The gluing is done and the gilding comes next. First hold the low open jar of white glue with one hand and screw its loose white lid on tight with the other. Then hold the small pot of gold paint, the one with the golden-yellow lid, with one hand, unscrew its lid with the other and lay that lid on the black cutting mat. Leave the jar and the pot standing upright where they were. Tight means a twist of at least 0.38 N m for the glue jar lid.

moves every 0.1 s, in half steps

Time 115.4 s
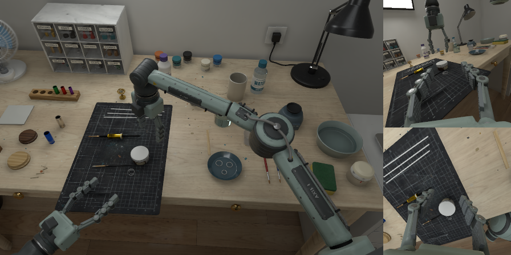C548 R474663399496599511575511435068e550614350 L443670345563500578578500437073e421669214

R561496585520448498500
R560494583521448497500
R562494582523448496500
R563494584524448494500e555498513
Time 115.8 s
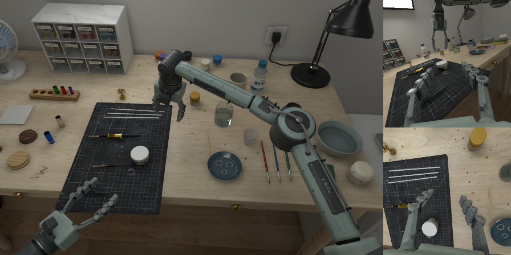C548 R486663416491597522593516467068e563615355 L443670345563500578578500437073e421669214

R560494583523448492500
R560492583525450491500
R562494582526452490500
R559494577525454488500
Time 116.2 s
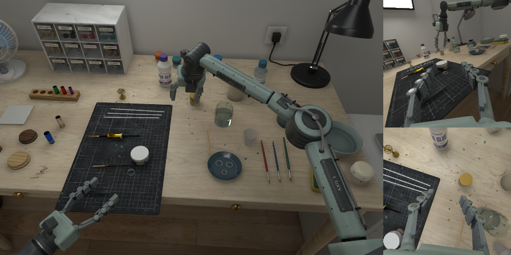C548 R502661437485592537599511512068e573616357 L443670345563500578578500437073e421669214

R553494571523458487500
R539496554517470490500
R523498533510482494500
R512498516505492497500
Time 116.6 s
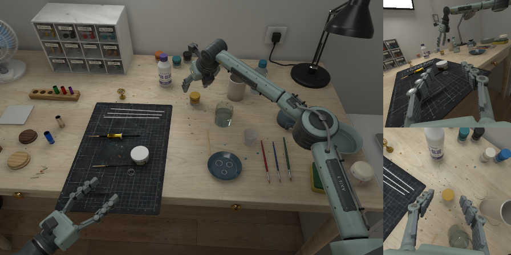C548 R510660449482588544593501536068e577618358 L443670345563500578578500437073e421669214

R504500507503496498500
R501500502
hold
hold
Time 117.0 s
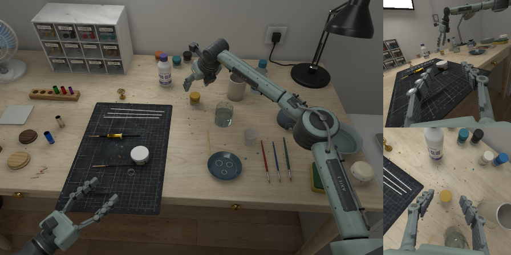C548 R511660449482587545592500538068e577618358 L443670345563500578578500437073e421669214

R499516503500502500492
R497532506
R498546508
R497548506499500503500
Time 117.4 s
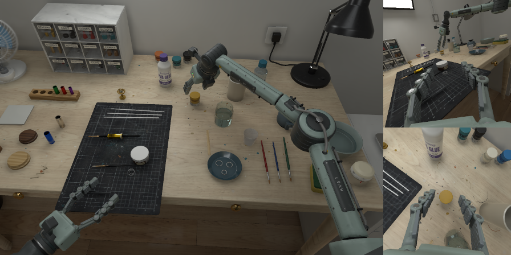C548 R510666451482587545593500537060e576621358 L443670345563500578578500437073e421669214

R499542503
R498528501
R500512500
hold
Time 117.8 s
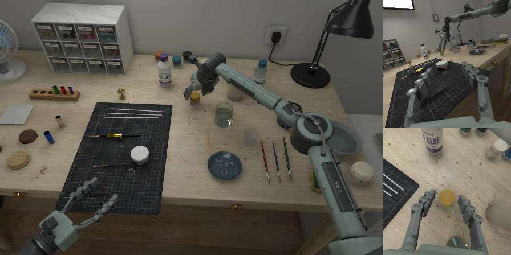C548 R510673451481587545593501537060e577624359 L443670345563500578578500437073e421669214

R500500500
R500500500500500500460
R500500500500500500460
R500500500500500500460
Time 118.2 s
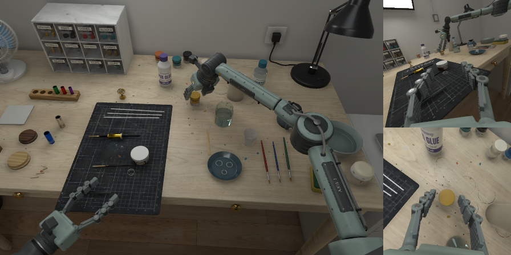C548 R510673451481587545593501537060e577624359 L443670345563500578578500437073e421669214

R500500500500500500460
R500500500500500500460
R500500500500500500490
R500500500500500500490
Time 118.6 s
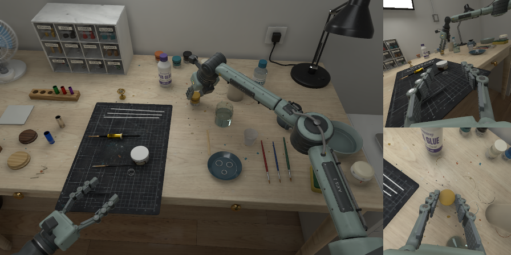C548 R510673451481587545593501537040e577624359 L443670345563500578578500437073e421669214

R500500500500500500490
hold
hold
hold
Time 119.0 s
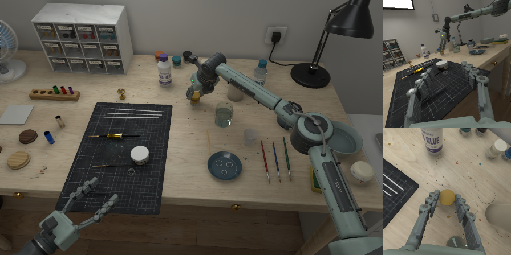C548 R510673451481587545593501537040e577624359 L443670345563500578578500437073e421669214

hold
hold
R494480490 L500500500500500500489
R485458477
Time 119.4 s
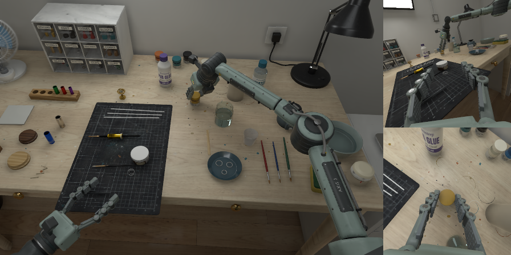C548 R510673451481587545593501537040e577623359 L443670345563500578578500437073e421669214

R478432464
R473422456
R466424443499498498500
R457434432499494498500e500458488
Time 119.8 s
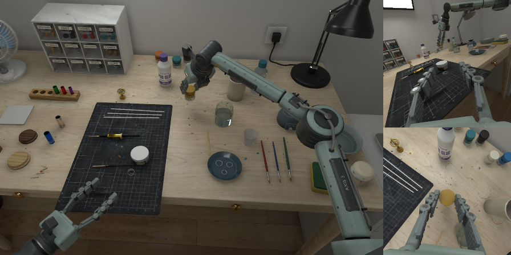C548 R504656440481587545593501538040e579615357 L443670345563500578578500437062e422669214

R451456424500492500500e506464490
R447476417500490500500
R445490414497486499500
R444498412497484499500
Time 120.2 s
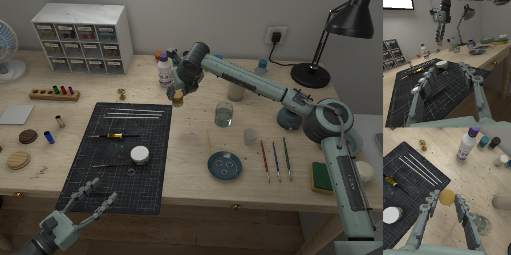C548 R493649423478587544589500545040e580609355 L443670345563500578578500437062e421669214

R444500412498486501500
R443500410498486501500
R443500410500486500500
R444502412499486498500
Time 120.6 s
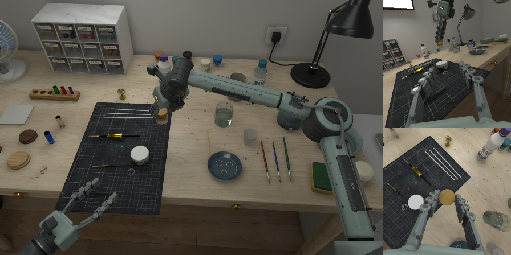C548 R480649403474587541584500554040e578607355 L443670345563500578578500437062e421669214

R444500412497484499500e475484491
R443500410498484501500
R444500412500486500500
R444500412500486500500
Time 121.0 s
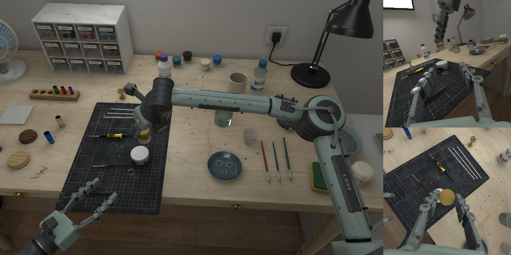C548 R468649383470587538578500563040e571604353 L443670345563500578578500437062e421669214

R444500412500486500500
R446500411500486500500
R444500412498486501500
R444500412498486501500e453486481
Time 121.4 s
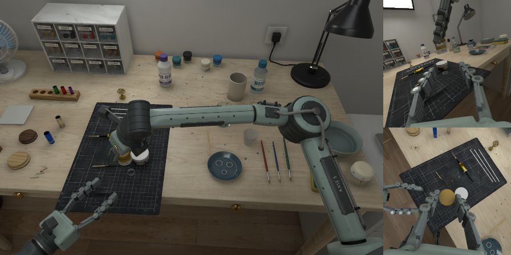C548 R458649366466587535571499570040e562602350 L443670345563500578578500437062e421669214

R447500413500486500500
R452502422500486500500
R466522448500490500500
R483538473
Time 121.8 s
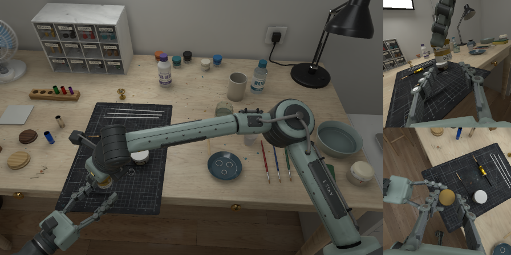C548 R446651347463587532564499577040e552601346 L443670345563500578578500437062e421669214

R494540490498498501500
R499532498
R501520502
hold
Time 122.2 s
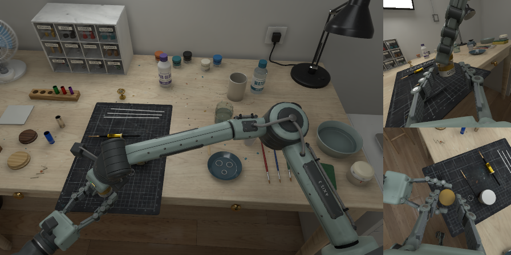C548 R445658346463588531563500578040e551604347 L443670345563500578578500437062e421669214

hold
L500500500500500500460
L500500500500500500460
L500500500500500500460
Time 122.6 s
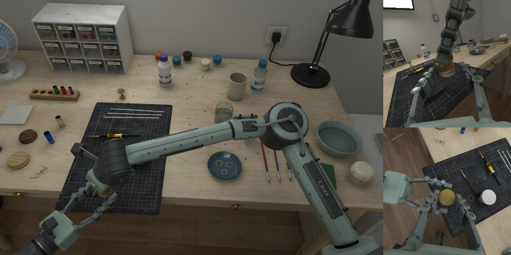C548 R445658346463588531563500578040e551604347 L443670345563500578578500437062e421669214

hold
L500500500500500500460
L500500500500500500460
L500500500500500500462
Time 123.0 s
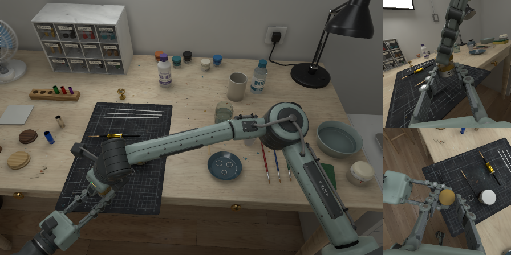C548 R445658346463588530563500578040e551604347 L443670345563500578578500437038e421669214

hold
hold
hold
R500500500500500500514
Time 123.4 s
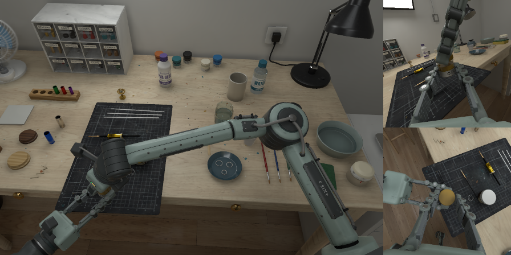C548 R445658346463588531563500578040e551604347 L443670345563500578578500437037e421669214

hold
hold
hold
hold
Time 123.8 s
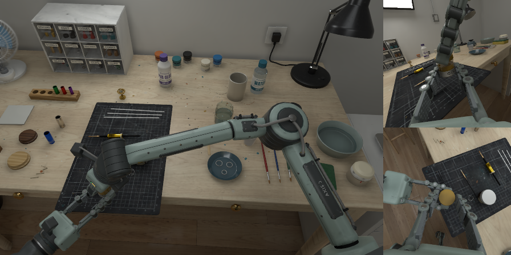C548 R445658346463588531563500578048e551604347 L443670345563500578578500437037e421669214

hold
hold
hold
R500500500493506495500
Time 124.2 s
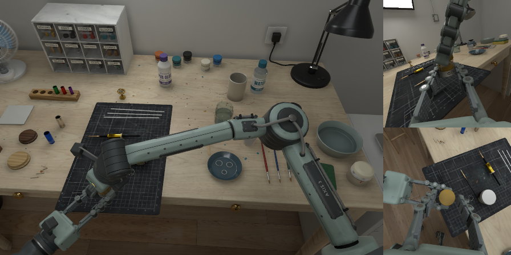C548 R445658346463588531563500578054e551604347 L443670345563500578578500437037e421669214

R499500503481514486500
R497500504468528476500
R495500503460542470500
R494498501458556471500
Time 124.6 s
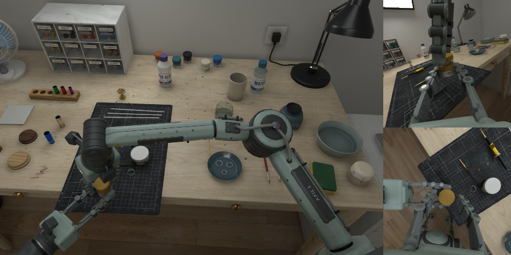C548 R445658347479596519575504566054e540606342 L443670345563500578578500437037e421669214

R497500499468578484500
R500498500482598496500
R501498502491604500500
R499500503493606499500
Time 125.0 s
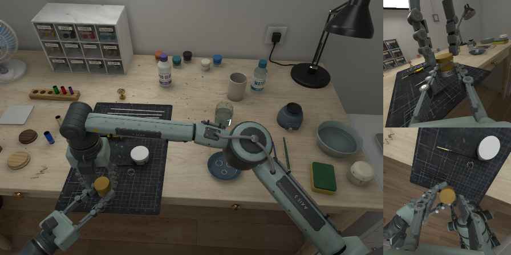C548 R444657347495600503600505498054e531607336 L443670345563500578578500437037e421669214

R498500501495606498500 L500500500
R501498502495602498500
R501498502495592498500
R498500501496576497500
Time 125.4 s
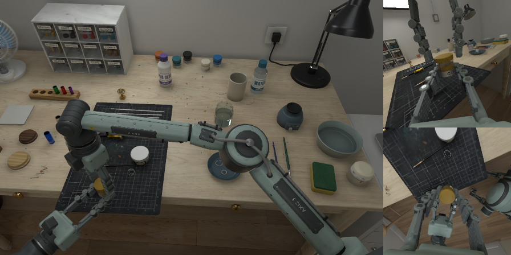C548 R444657347498600501570502429054e529607334 L443670345563500578578500437037e421669214

R497500499498554497500
R500500500499534498460
R501500502500516500460
R500500500500504500460
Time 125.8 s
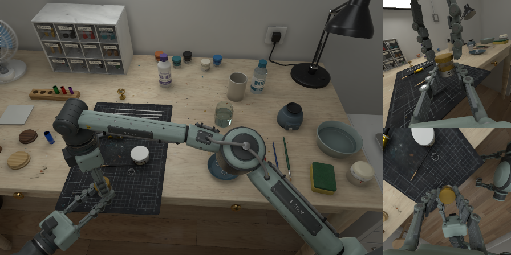C548 R444657347500600500547500412054e528607333 L443670345563500578578500437037e421669214

hold
R500500500500500500460
R500500500500500500460
hold
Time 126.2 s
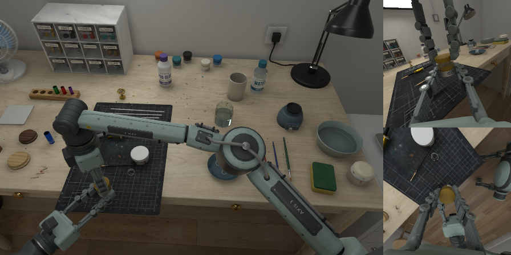C548 R444657347500600500547500412040e527607333 L443670345563500578578500437037e421669214

hold
hold
hold
R500500500500484500500
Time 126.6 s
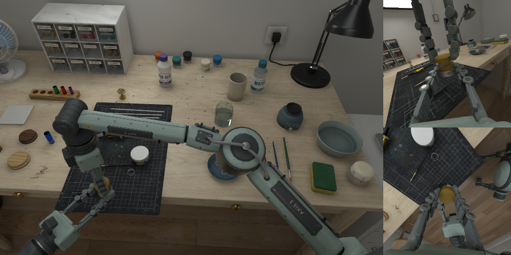C548 R444657347500600500547500412039e527607333 L443670345563500578578500437037e421669214

R500500500500464500500
R502500499500434500500e498498501
R502500499500410500500
R500500500500398500500
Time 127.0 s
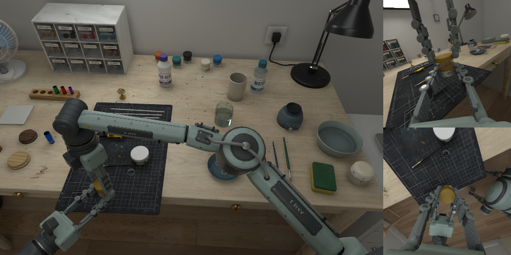C548 R444657347500600500580500441039e527607333 L443670345562500579579500438037e421669214

R501500502500396500500
R501500502501398502500
R501500502501398502500
R500500500501398502500
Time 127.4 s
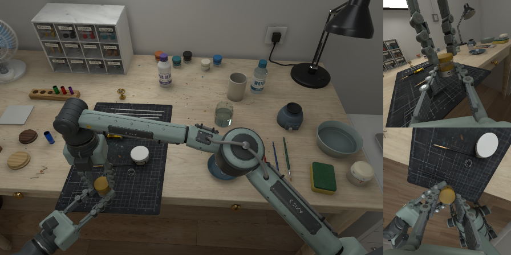C548 R445657347501600500599499515039e527609334 L443670345563500578578501437037e421669214

R498500501501398502500
R498500501501398502500
R498500501501396502500
R500500500501396502500
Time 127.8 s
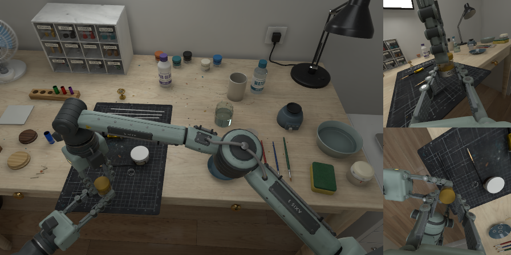C548 R444657347501600500560499580039e527610334 L443670345562501578578500438037e421669214

R501500502499398503500
R499500503499398503500
R498500501501398502500
R498498501501398502500
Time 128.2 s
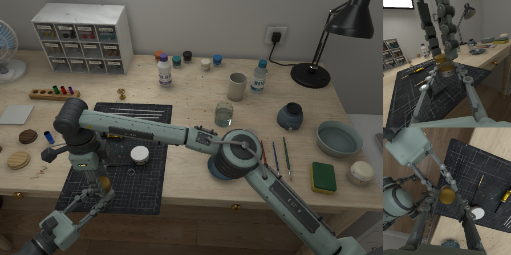C548 R444657347500600500495500600039e527611335 L443670345562501578578500438037e421669214

R500500500500398500500
R500500500500398500500
R498500501501398502500
R498500501499398503500
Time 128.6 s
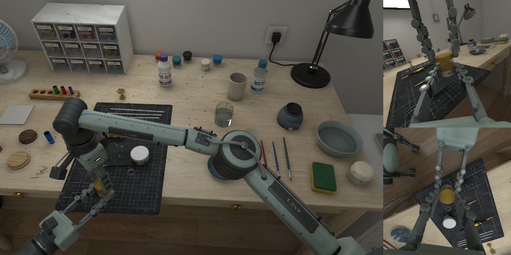C548 R444657347500600500427500568039e527613335 L443670345562500578578500438037e421669214

R500500500498398501500
R500500500500398500500
R497500499501398502500
R498500501501398502500
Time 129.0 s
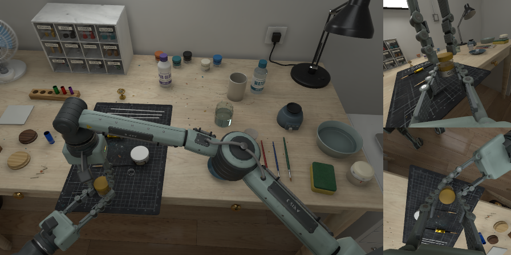C548 R444657347500600500401500487039e526614335 L443670345562500578578500438037e421669214

R500500500501398502500
R500498500501408502500
R500498500500422500500
R500498500500440500500
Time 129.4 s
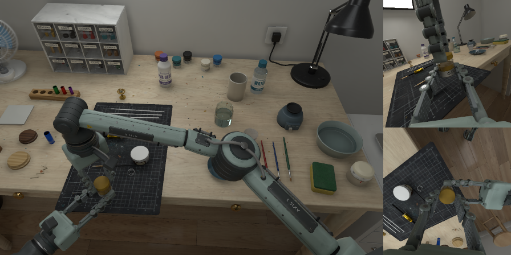C548 R444657347500600500432500427039e526614335 L443670345563500578578500437037e421669214

R499496498500460500500
R500494500500480500500
hold
R500498500
